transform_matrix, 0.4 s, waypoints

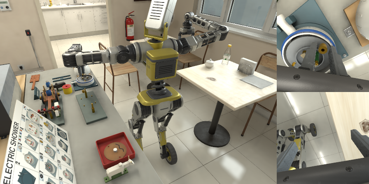R 288 -404 241, 0 0 -100, 0 -100 0, 110. L 352 473 71, 0 0 -100, 76 -65 0, 26. Base. Camera -966 480 697, 79 -29 -54, -34 -94 -1
right matrix: 1.000 0.001 0.000 0.288 0.001 -1.000 0.000 -0.404 0.000 0.000 -1.000 0.241; gripper: 0.110
left matrix: 0.647 0.762 -0.001 0.352 0.762 -0.647 0.001 0.473 0.000 -0.001 -1.000 0.071; gripper: 0.026
base: 0.000 0.000 0.000

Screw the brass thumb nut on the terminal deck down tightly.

left matrix: 0.404 0.915 -0.002 0.352 0.915 -0.404 0.000 0.473 0.000 -0.002 -1.000 0.070; gripper: 0.000
